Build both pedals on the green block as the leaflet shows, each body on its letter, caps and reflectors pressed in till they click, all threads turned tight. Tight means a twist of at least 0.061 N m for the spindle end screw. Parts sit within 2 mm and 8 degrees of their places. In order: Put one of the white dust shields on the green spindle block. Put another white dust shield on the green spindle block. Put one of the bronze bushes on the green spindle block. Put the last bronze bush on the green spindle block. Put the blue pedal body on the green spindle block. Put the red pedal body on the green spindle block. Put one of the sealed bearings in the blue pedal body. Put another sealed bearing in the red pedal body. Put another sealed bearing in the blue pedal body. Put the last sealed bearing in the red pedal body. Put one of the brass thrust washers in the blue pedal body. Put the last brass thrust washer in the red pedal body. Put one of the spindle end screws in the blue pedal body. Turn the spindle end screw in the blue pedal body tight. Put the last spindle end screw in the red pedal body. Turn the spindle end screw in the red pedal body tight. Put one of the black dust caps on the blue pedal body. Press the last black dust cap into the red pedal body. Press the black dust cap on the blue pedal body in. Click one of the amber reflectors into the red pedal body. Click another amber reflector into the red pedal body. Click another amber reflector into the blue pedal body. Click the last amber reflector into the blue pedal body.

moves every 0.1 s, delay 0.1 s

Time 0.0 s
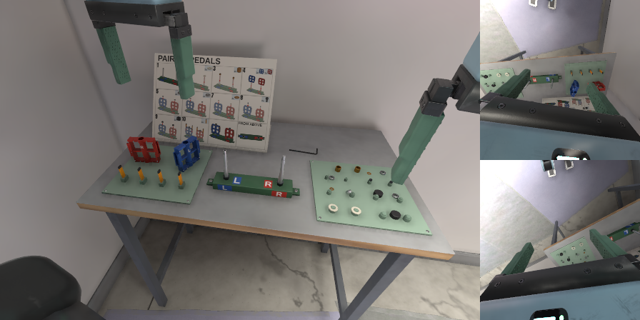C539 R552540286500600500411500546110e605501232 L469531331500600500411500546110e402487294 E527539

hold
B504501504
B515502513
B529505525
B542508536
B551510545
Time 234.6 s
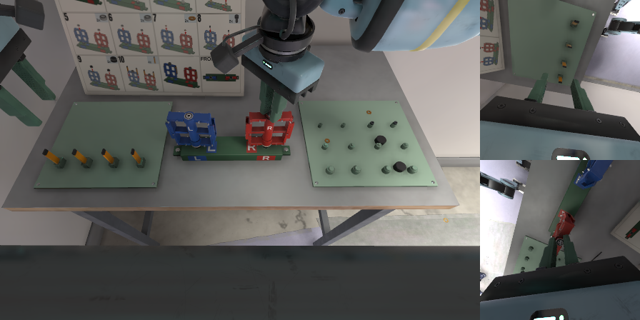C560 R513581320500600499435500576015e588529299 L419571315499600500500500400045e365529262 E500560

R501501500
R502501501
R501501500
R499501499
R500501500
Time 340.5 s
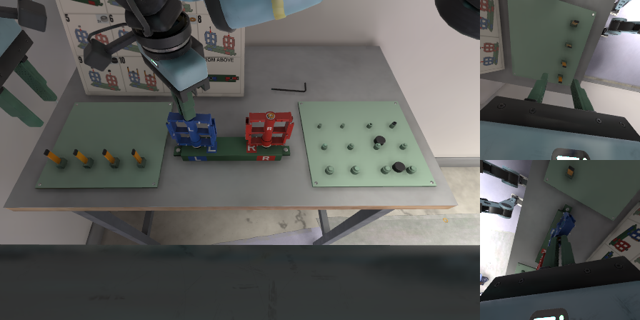C560 R476580321501600499437501577007e548512298 L419572315499600500500500400045e365530263 E500560

hold
R501501500500501500500
hold
R500501500500500500500
R501501500
R502501501
hold
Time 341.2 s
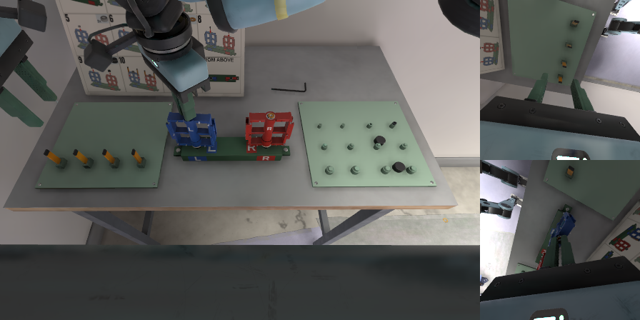C560 R476580321500600499437501577007e549512298 L419572315499600500500500400045e365530263 E500560

R502501501
R503501502
R505501501
hold
R504500501
R503499501
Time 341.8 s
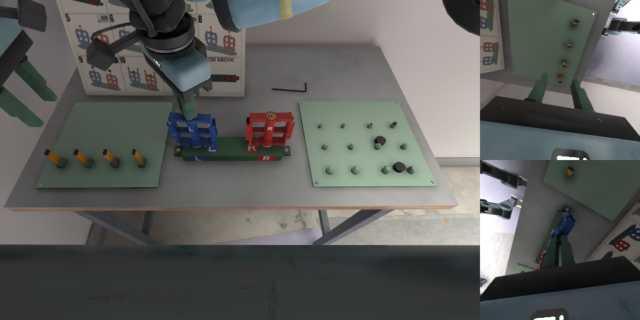C560 R476580321499600499437500577007e550512299 L419572315500600500500500400045e365530263 E500560

R502498501
R501498501
hold
R502501501
R502502501
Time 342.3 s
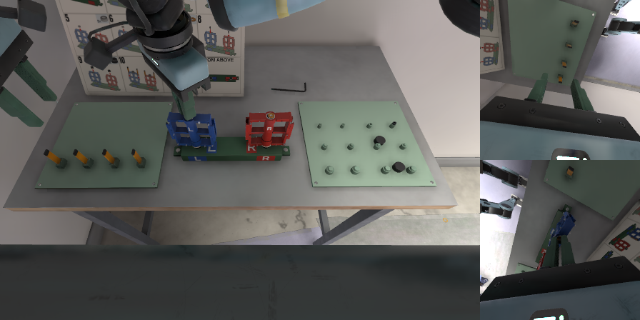C560 R476580321500600499437501577007e549512299 L419572315499600500500500400045e365530263 E500560

R502502501
hold
R501502501
hold
hold
R500501500
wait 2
R501501500
R501501499
R501501498
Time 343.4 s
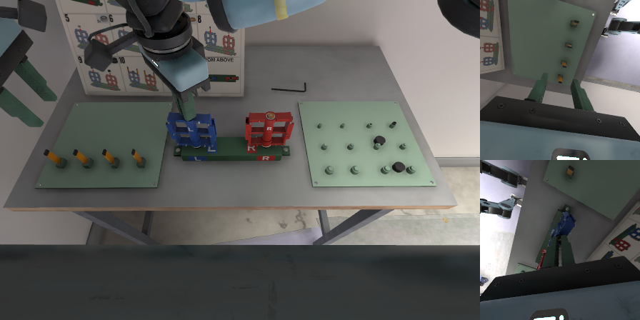C560 R476580321500600499437501577007e549512299 L419572315499600500500500400045e365530263 E500560

R500501498
R500501497
R499501497
hold
hold
R499501498
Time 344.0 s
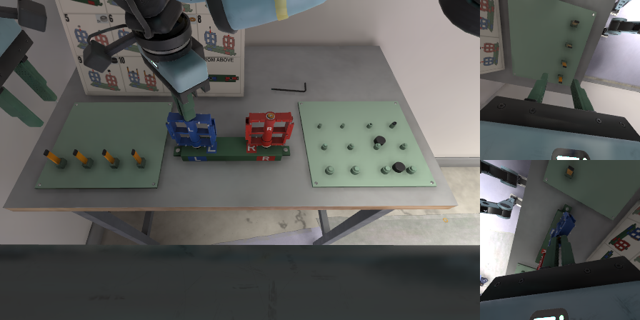C560 R476580320500600500437500578007e549512298 L419572315499600500500500400045e365530262 E500560

R499501499
hold
R499502500
hold
R500501501
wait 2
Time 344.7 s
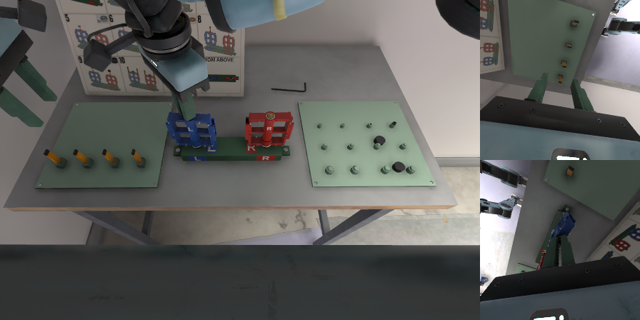C560 R476580321500600499437501577007e549512299 L419572315499600500500500400045e365530263 E500560

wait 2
R500501501500502500500
hold
R500501500500500500500
R500501501500497500500
R500501501500497500500
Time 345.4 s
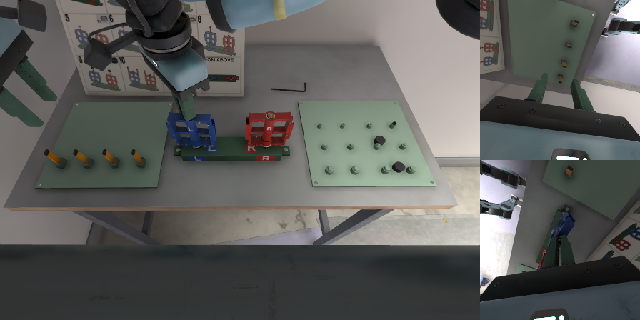C560 R476580321500600499437501578007e549512299 L419572315499600500500500400045e365530263 E500560

hold
R500501501500503500500
R500501501500504500500
R501501501500501500500
hold
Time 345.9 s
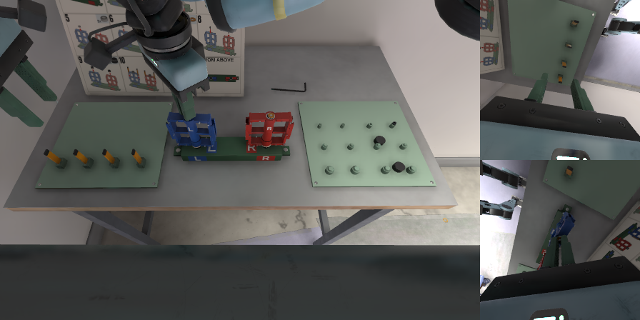C560 R476580321500600499438501579007e549513299 L419572315499600500500500400045e365530263 E500560

hold
R500501501500520500500
R500501500500541499500
R500501500500549499500
R500501500500550499500e497489495
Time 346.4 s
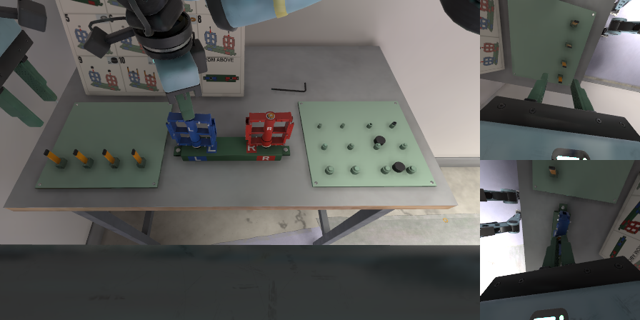C560 R476580321500600499472501596007e548511298 L419572315499600500500500400045e365530263 E500560

R501501500500550499500
R500501500500550499500
R500502499500550499500
R500502499500550499500e493486492
R500502499499550499500
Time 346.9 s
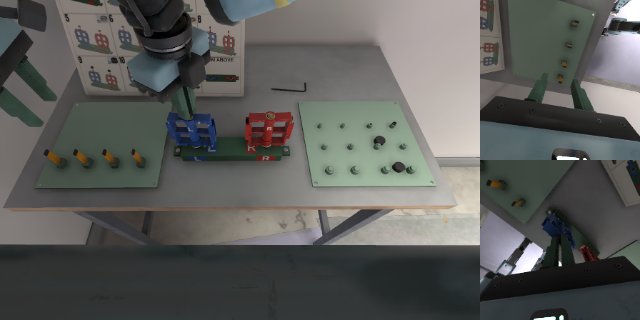C560 R476580321500600499561501579007e546506296 L419572315499600500500500400045e365530262 E500560

R500502498499547499500
R500501498500529499500
R500501498500510499500
hold
R499501498499500500500
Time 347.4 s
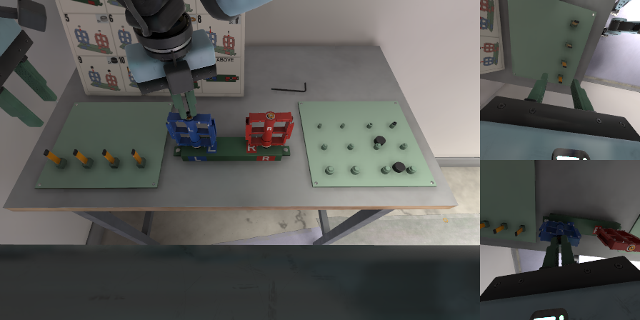C560 R476580321500600500593500536007e544501293 L419572315499600500500500400045e365530262 E500560

hold
R500500500500500500500
hold
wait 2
R500501499499476500510
R499502498499453501507
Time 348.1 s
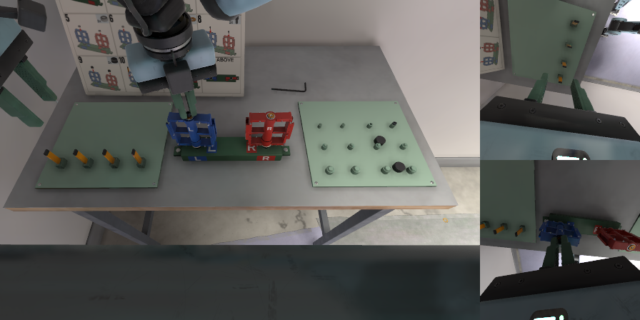C560 R476580321500600500594500535007e544501293 L419572315499600500500500400045e365530262 E500560

R500502499500445501500
R500501500500445501500e506511506
R500501500500446501500
R500501500500446501500
R500501500500445501500
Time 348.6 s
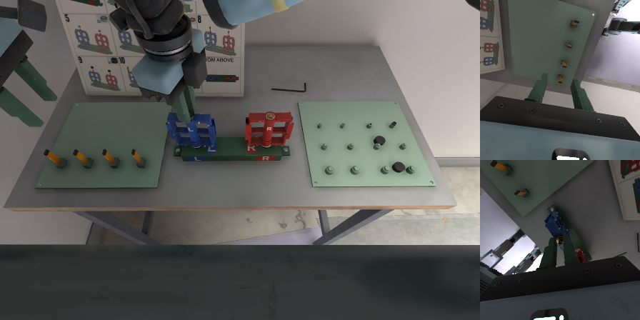C560 R476581321500600499525501597014e547508297 L419572315499600500500500400045e365530263 E500560

R500500501501445501500e503509504
R500500501501445501500
R500500500500445500500
R500500500500445500500
R501500500500446501500e503508503
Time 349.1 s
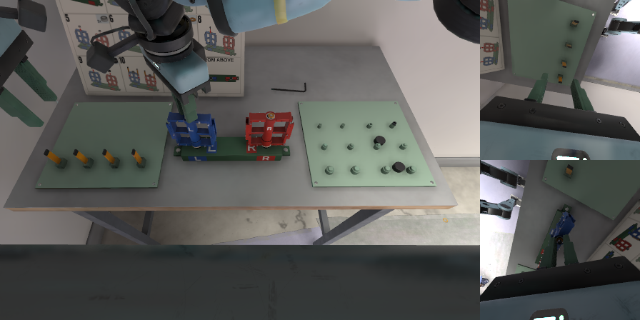C560 R476581321500600499430501571014e549514299 L419572315499600500500500400045e365530263 E500560

R501500500500446501500
R500500500500445500500
R499500500500445500500
R499500500500445501500e500507502
R500501500500445501500
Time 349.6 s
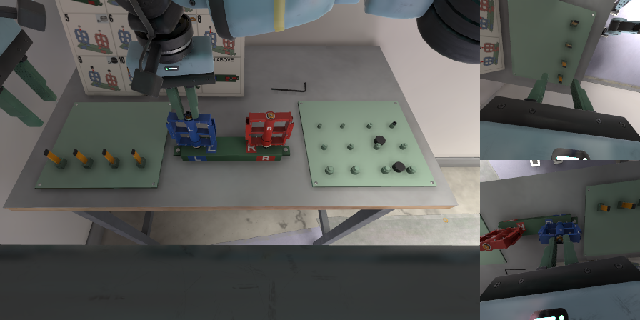C560 R476581321500600499403500477014e550519301 L419571315499600500500500400045e365530262 E500560

R501500500500453500486
R501500500500491500500
R500500500500532500500e500492498
R500500500500552499500
R500500500500555499500
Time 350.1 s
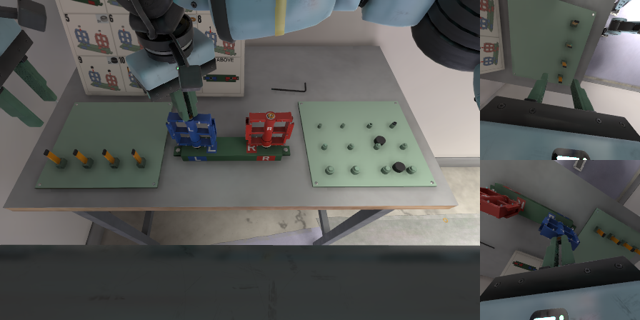C560 R476581321500600499417499444007e551520301 L419571315499600500500500400045e365530262 E500560

R500500500500555499500
R499500500500556499500
R499500500500556499500
R499500500500555500500e497489497
R499500500500555500500
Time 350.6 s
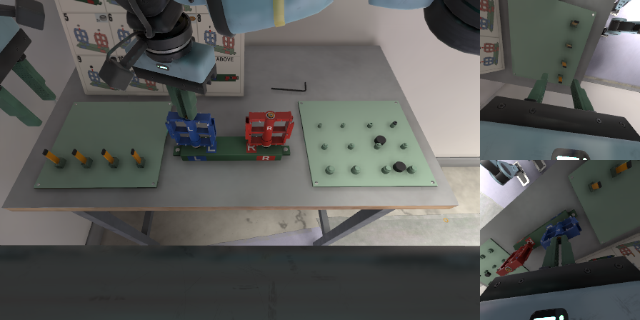C560 R476581321501600499410501543007e549515300 L419571315499600500500500400045e365529262 E500560

R499500500500555499500
R499500500500555499500
R499500500500555499500
R499500500501555500500e497486494
R499500500501555499500
